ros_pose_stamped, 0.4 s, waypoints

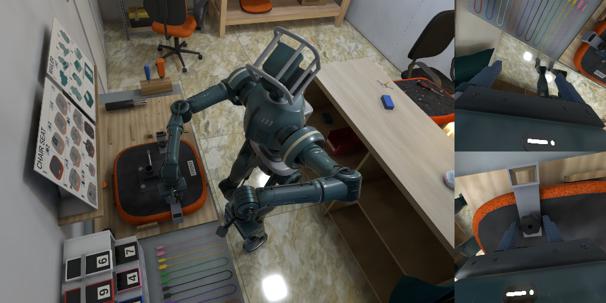R 527 13 114, 0 0 -100, 99 -16 0, 50. L 449 366 385, 0 0 -100, 0 -100 0, 110. Base. Camera 732 640 1277, -37 -50 -78, -85 52 7
right_pose: {position: {x: 0.5271, y: 0.0127, z: 0.1144}, orientation: {x: -0.763, y: -0.646, z: 0.000, w: 0.001}}
right_gripper: {position: 0.0496}
left_pose: {position: {x: 0.4488, y: 0.3663, z: 0.3853}, orientation: {x: -1.000, y: 0.001, z: 0.000, w: 0.000}}
left_gripper: {position: 0.1100}
base: {forward: 0.0000, left: 0.0000, turn_left: 0.000}

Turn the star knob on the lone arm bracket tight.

right_pose: {position: {x: 0.5271, y: 0.0128, z: 0.1144}, orientation: {x: -0.407, y: -0.914, z: -0.001, w: -0.002}}
left_pose: {position: {x: 0.4489, y: 0.3664, z: 0.3853}, orientation: {x: -1.000, y: 0.001, z: 0.000, w: 0.000}}
base: {forward: -0.0001, left: 0.0000, turn_left: 0.000}
